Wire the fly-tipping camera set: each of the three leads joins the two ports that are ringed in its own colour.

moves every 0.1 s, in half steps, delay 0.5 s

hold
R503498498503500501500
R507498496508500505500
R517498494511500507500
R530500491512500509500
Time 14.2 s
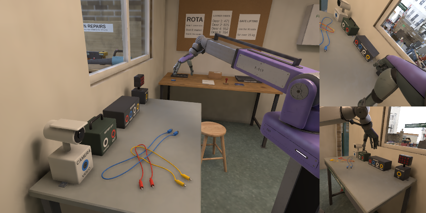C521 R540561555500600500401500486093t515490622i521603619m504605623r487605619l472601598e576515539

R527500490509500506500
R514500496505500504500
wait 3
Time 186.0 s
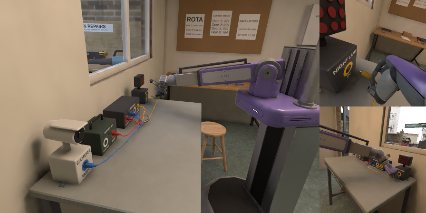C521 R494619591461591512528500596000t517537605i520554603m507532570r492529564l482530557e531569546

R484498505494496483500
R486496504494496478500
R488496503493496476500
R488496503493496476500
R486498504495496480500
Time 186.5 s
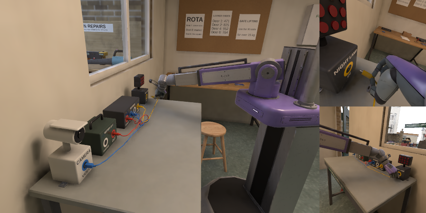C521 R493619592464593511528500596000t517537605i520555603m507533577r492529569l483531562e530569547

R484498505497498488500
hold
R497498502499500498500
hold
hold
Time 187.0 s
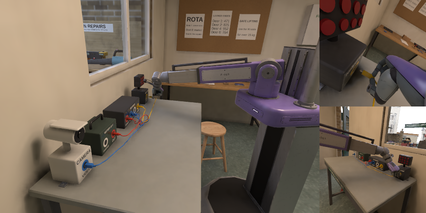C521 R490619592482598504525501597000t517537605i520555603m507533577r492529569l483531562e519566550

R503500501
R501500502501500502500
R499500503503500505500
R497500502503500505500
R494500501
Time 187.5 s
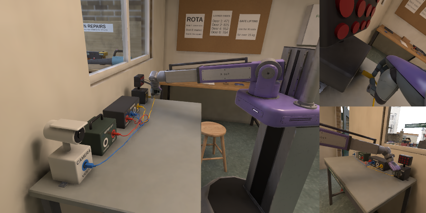C521 R488619593486599503524501597000t517537605i520555603m507533577r492529569l483531562e515565552

R492500502
R491498501499502503500
R491498501499504503500
R491500501501504502500t501505497
R488500500500504500500i501496498m500500499l501500500
R488500500500504500500t502506497i501495497m500500498r500500497l501500499
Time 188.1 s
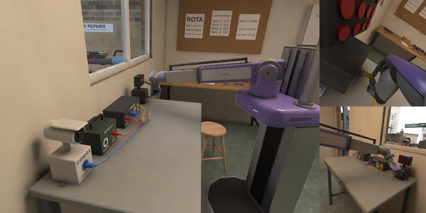C521 R487619593484599505524500597000t517537605i520555603m507533577r492529569l483531562e515566552

R486498499500504500500m500499496r500500496l501500498
R483500499501504502500t503507496i501494496m500499496l501500498
Rm500499496r500500496l501500498
R490500499m500500497r500500496l501500498
Ri501494497
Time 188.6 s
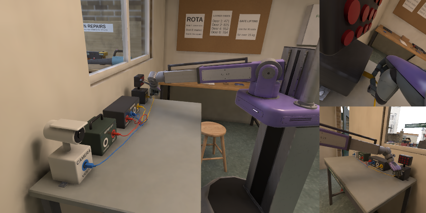C521 R485619593483598505528500596000t516538605i520555603m507533577r492529569l483531561e513566552

R491500501
hold
hold
R497500499
R503500501
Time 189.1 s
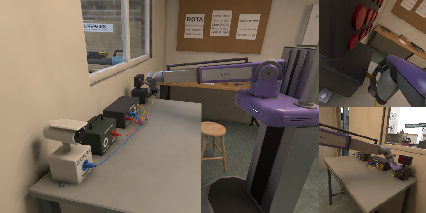C521 R484619593482598506530500595000t515538604i519555603m507533571r492529565l483530558e510566552

R505500501499498498500
R507500500499496498500
R505500501
R503500501t501506497i501496498
hold
Rt501507496i501495498
Rt501505497i501497499m500500501r499500499l501501501
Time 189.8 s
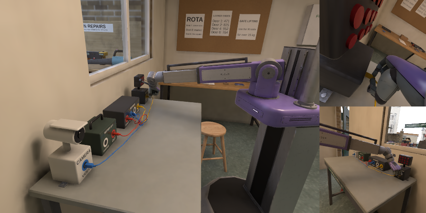C521 R484619593482598506530500595000t517537605i520554602m507533571r492529564l483530557e511566552

Ri500497499m500500503r499500501l501501503
Ri500497498m500500504r499501502
Ri500498498m500500504r500500502l500500502
Rt500500498i499503500m500501503r500501506l500500502
Rt500495499i499509502m499503510r499501506l501499507
Rt499493500i498510502m499503507r499501506l500501507
Rt500493501i499508502m499502506r499501507l499501506
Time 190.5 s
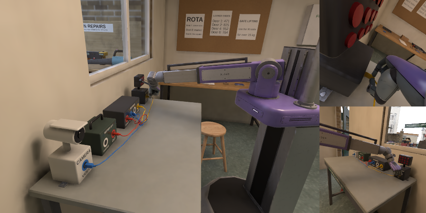C521 R484619593483598505528500596000t517537605i520554603m507533572r492529564l483531557e512566552

Rt500497500m500501503l499501505
Rm500501503r500501503l500502504
Rl500501504
Rm500501502
Rm500500502
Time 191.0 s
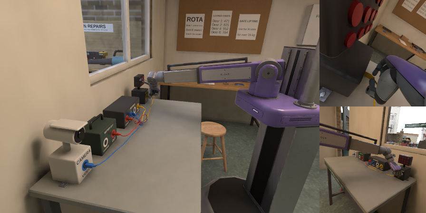C521 R485619593483598505528500596000t517533604i519561604m506535581r491530573l483530564e512566552

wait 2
R511488498
R520476497
R536462494
R549450491
R564438486
R573430486
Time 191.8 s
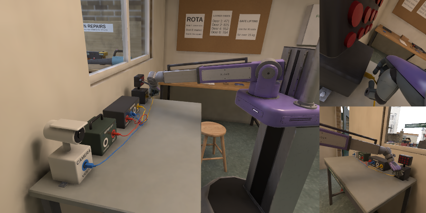C521 R484619593483598505528500596006t517530604i518565605m506536587r491532578l482532570e512566552

R582428485
R582428485
R567442487
R550458490
R527478495
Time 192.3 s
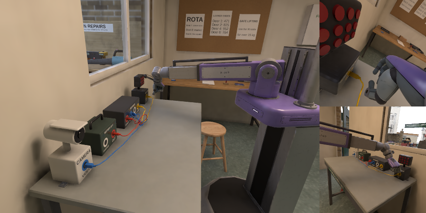C521 R494609591483598505528500596006t517530604i518565605m506536587r491532578l482532570e521557550

hold
hold
hold
hold
hold
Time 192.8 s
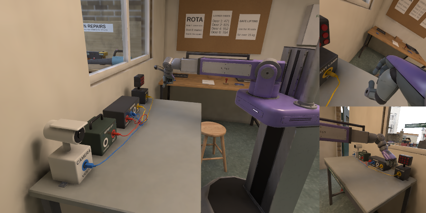C521 R511593588482598505528500596006t517530604i518565605m506536587r491532578l482532570e539543545

hold
hold
hold
hold
hold
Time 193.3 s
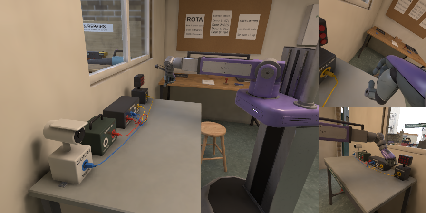C521 R513592588483598505528500596006t517530604i518565605m506536587r491532578l482532570e540543545

hold
hold
hold
hold
hold
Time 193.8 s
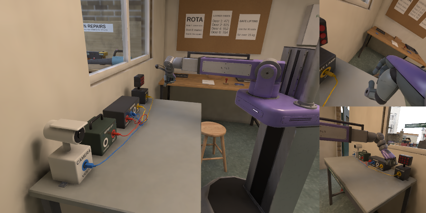C521 R513592588483598505528500596006t517530604i518565605m506536587r491532578l482532570e540543545

done
